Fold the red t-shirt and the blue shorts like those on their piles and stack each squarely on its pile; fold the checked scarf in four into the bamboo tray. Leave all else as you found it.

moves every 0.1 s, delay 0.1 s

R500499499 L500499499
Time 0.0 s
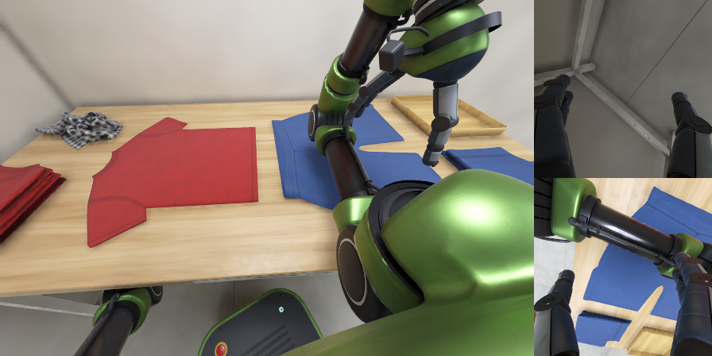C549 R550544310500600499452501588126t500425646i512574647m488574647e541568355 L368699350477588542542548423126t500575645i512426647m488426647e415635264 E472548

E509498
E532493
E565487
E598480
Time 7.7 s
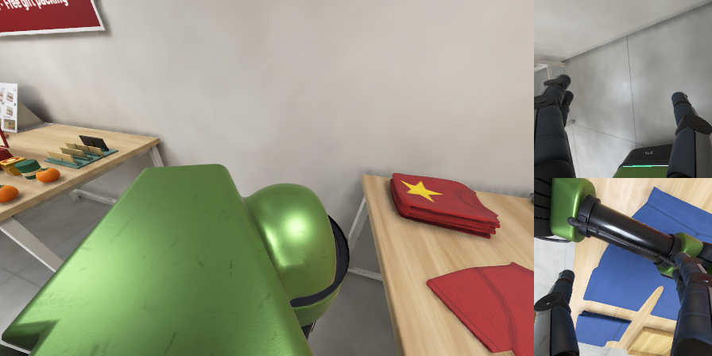C535 R562550145499600500599501513126t500425646i512574647m488574647e607574137 L535696363466580550574555462126t500575645i512426647m488426647e499666270 E583534

L498466514506481488500
L500463516507481487500
L501461516507482487500
L503459516507483486500
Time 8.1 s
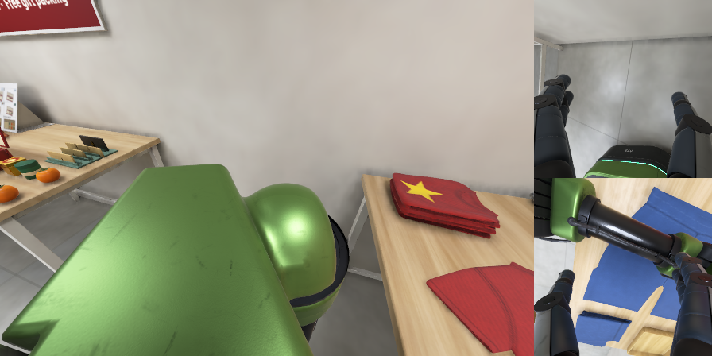C535 R562550145499600500599501513126t500425646i512574647m488574647e607574137 L535685367467581548587546483126t500575645i512426647m488426647e501667273 E583534

L505456516507483485500
L507455516507484484500
L508456515507486485500
L508459513507488486500
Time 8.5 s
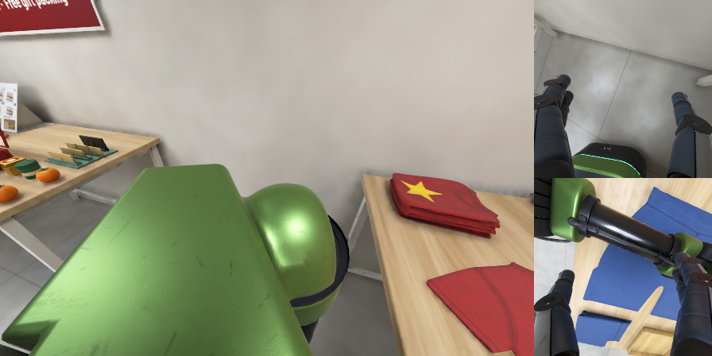C535 R562550145499600500599501513126t500425646i512574647m488574647e607574137 L536672372471582549595532503126t500575645i512426647m488426647e504667279 E583534

L507466510506491489500
L505473507504494491500
L503483504
L501491502501498497500
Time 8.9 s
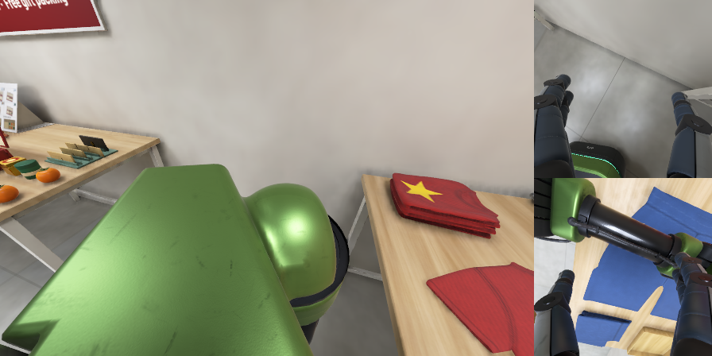C535 R562550145499600500599501513126t500425646i512574647m488574647e607574137 L539661376476583551597519514126t500575645i512426647m488426647e507667284 E583534

hold
hold
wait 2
R499498500 L500498500
R499495500e500495501 L500495500e500495499
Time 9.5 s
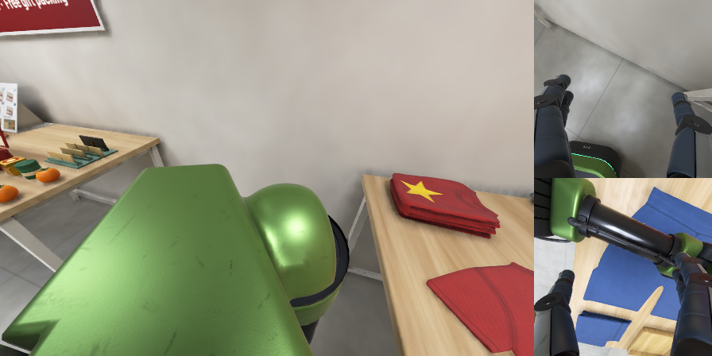C535 R562550145499600500599501513126t500425646i512574647m488574647e607574137 L539660376477583551597518515126t500575645i512426647m488426647e507667285 E583534

R499490500e500491501 L500491500e500491499
R499486500e500487501 L499486500e499486498
R498482500e500483500 L499482500e499482499
R499478500e500479500 L499478500e500478499
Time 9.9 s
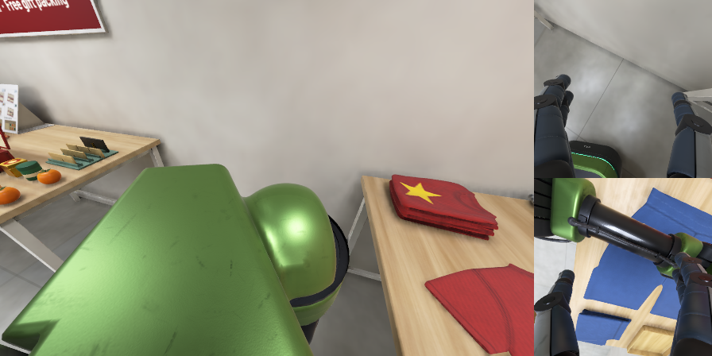C535 R562550145499600500599501513126t500425646i512574647m488574647e607574137 L539660376477583551597518515126t500575645i512426647m488426647e507667285 E583534

R499474500e500475500 L499474500e500475500
R499470500e500471501 L499470500e501473501
R499466500e500467501 L499466500e502471504
R499466500e500467501 L499466500e501471503
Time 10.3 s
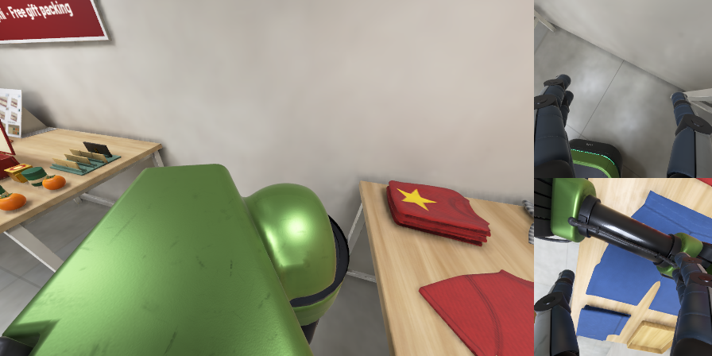C535 R562550145499600500599501513126t500425646i512574647m488574647e607574137 L539659376477583551597518515126t500575645i512426647m488426647e507667286 E583534

R499467500e500468501 L500467500e501471502
R499469500e500469501 L500468500e501471501
R499470500e500471500 L500470500e500471500
R499471500e500471500 L499470500e500471500
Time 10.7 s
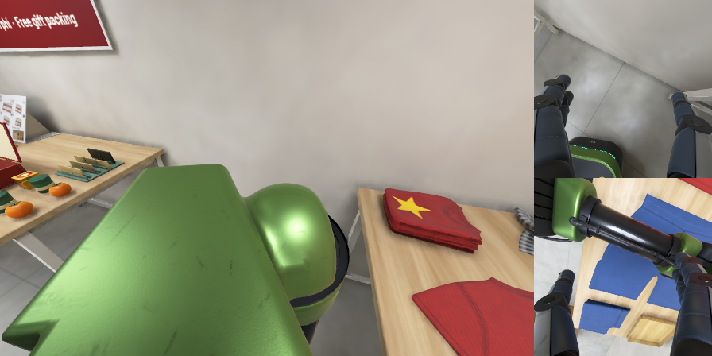C535 R562548145499600500599501513126t500425646i512574647m488574647e607573137 L539658376477583551597518515126t500575645i512426647m488426647e508667287 E583534

R498471500e500471500 L499471500e500471499
R498470500e500471500 L499470500e500471500
R499471500e500472501 L499471500e500471499
R499470500e500471501 L499471500e500471499
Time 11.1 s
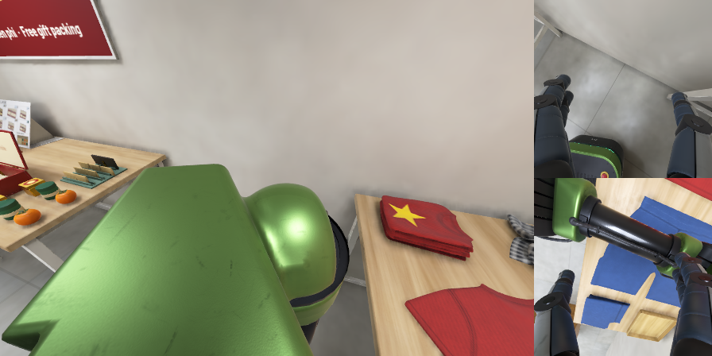C535 R562548145499600500599501513126t500425646i512574647m488574647e607573137 L539658376477583551597518515126t500575645i512426647m488426647e508667287 E583534

R499470500e500471501 L499470500e500471500
R499470500e500471501 L499471500e500471500
R499472500e500472500 L499471500e500471499
R499471500e500472500 L499471500e500471500
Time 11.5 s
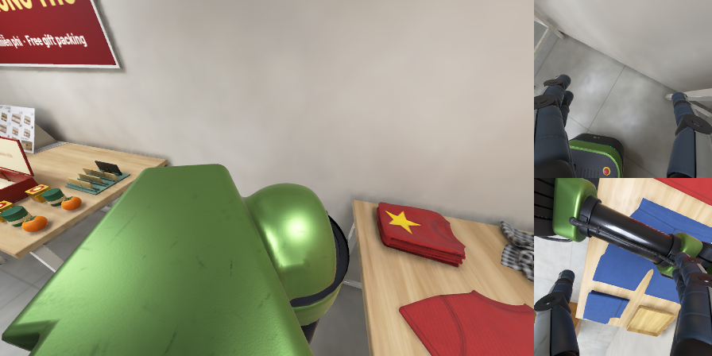C535 R562548145499600500599501513126t500425646i512574647m488574647e607573137 L539658376477583551597518515126t500575645i512426647m488426647e508667287 E583534

R499471500e500472500 L500471500e500471499
R498470500e500470500 L500470500e500471500
R498470500e500471501 L500470500e500471500
R498470500e500470501 L499469500e500471500
